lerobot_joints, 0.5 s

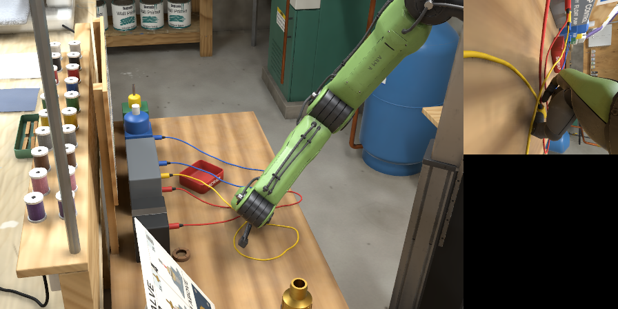R joints -6 30 57 -101 84, 111 -486 3, -68 25 -69, -36 -93 2, 13, tips 18 28 107, 17 67 108, 7 44 74, -10 40 66. Torso joints 857. Base. Camera 1244 -41 949, -77 -36 -53, -44 90 2
{"j1.pos": -6.1, "j2.pos": 30.4, "j3.pos": 56.8, "j4.pos": -100.9, "j5.pos": 84.0, "grip.pos": 13, "thumb_x.pos": 17.6, "thumb_y.pos": 27.6, "thumb_z.pos": 106.7, "index_x.pos": 17.4, "index_y.pos": 66.6, "index_z.pos": 107.7, "middle_x.pos": 6.7, "middle_y.pos": 43.6, "middle_z.pos": 74.5, "ring_x.pos": -10.0, "ring_y.pos": 40.4, "ring_z.pos": 65.9, "t1.pos": 856.5, "forward.pos": 0.0, "left.pos": 0.0, "turn_left.pos": 0.0}

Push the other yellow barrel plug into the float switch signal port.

{"j1.pos": -6.3, "j2.pos": 30.1, "j3.pos": 56.5, "j4.pos": -100.4, "j5.pos": 84.4, "grip.pos": 13, "thumb_x.pos": 17.7, "thumb_y.pos": 27.5, "thumb_z.pos": 106.7, "index_x.pos": 17.2, "index_y.pos": 66.5, "index_z.pos": 107.6, "middle_x.pos": 6.7, "middle_y.pos": 43.6, "middle_z.pos": 74.6, "ring_x.pos": -10.0, "ring_y.pos": 40.4, "ring_z.pos": 65.9, "t1.pos": 856.4, "forward.pos": 0.1, "left.pos": 0.0, "turn_left.pos": 0.0}
